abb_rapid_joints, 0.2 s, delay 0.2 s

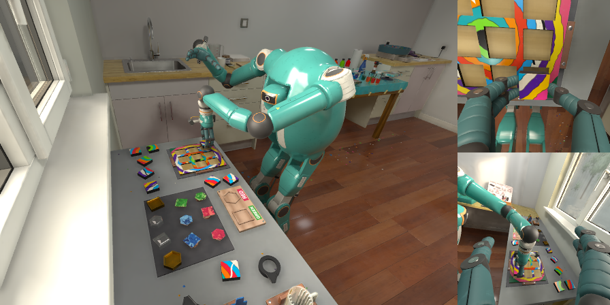R joints 26 54 24 118 125 -72 35, 395 -221 369, 25 96 -13, 92 -19 33, 126, tips 0 -75 146, 12 74 147, -12 74 147. L joints 79 15 -59 82 -115 98 -16, 439 -64 43, 0 -1 -100, -2 -100 1, 42, tips 0 30 145, 12 -29 146, -12 -29 146. Torso joints 467. Base. Camera 766 827 598, -38 -75 -54, -91 42 6
T_ROB_R: MoveAbsJ [26.4,54.0,23.8,117.6,124.7,-72.0,35.1], vmax, fine, tool0;
T_ROB_R: g_MoveTo 126.1;
T_ROB_R: Set_thumb [0.0,-74.9,145.6];
T_ROB_R: Set_index [11.5,73.6,146.7];
T_ROB_R: Set_middle [-11.5,73.6,146.7];
T_ROB_L: MoveAbsJ [78.5,15.2,-59.5,81.9,-115.4,98.2,-15.6], vmax, fine, tool0;
T_ROB_L: g_MoveTo 42.1;
T_ROB_L: Set_thumb [0.0,29.8,145.1];
T_ROB_L: Set_index [11.5,-29.4,146.1];
T_ROB_L: Set_middle [-11.5,-29.2,146.2];
Set_torso [467.0];
Set_base [0.0,0.0,0.0];

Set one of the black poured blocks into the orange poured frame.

T_ROB_L: MoveAbsJ [78.3,14.5,-60.2,80.1,-116.1,96.9,-16.3], vmax, fine, tool0;
T_ROB_L: g_MoveTo 27.4;
T_ROB_L: Set_thumb [0.0,19.6,142.7];
T_ROB_L: Set_index [11.5,-21.6,144.6];
T_ROB_L: Set_middle [-11.5,-21.4,144.8];
